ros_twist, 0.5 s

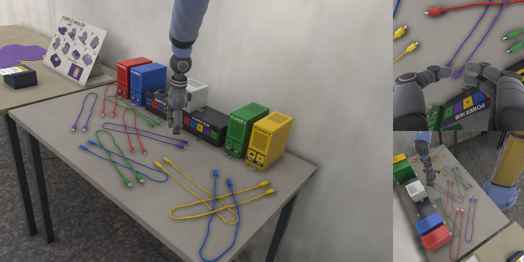R 551 -760 61, -1 1 -100, 99 12 -1, 22, tips 0 -23 159, 15 22 160, -15 22 160. Base. Camera -518 -732 673, 86 -9 -50, -4 -99 11

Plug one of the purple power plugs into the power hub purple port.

twist: {linear: {x: 0.010, y: -0.028, z: -0.020}, angular: {x: 0.00, y: 0.00, z: -0.14}}
gripper: {position: 0.023}
thumb: {thumb_x: 0.000, thumb_y: 0.000, thumb_z: 0.000}
index: {index_x: 0.000, index_y: 0.000, index_z: 0.000}
middle: {middle_x: 0.000, middle_y: 0.000, middle_z: 0.000}
cmd_vel: {linear: {x: 0.000, y: 0.000}, angular: {z: -0.002}}
